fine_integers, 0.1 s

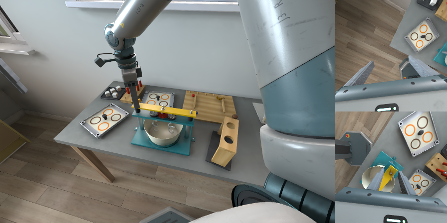R 583 -57 212, 0 0 -100, 100 -9 0, 51. L 678 388 311, 0 0 -100, 0 -100 0, 128. Base. Head -22 44. Camera 132 -28 566, 66 -27 -70, -37 -93 0
58312,-5745,21192,-23208,-21173,49,5130,67843,38842,31122,31402,21,-29,12800,0,0,0,-3838,7667

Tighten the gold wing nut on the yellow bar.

58235,-5764,21091,-17513,-26064,18,5130,67865,38797,31145,31415,20,-38,12800,-4,-5,2,-3813,7669
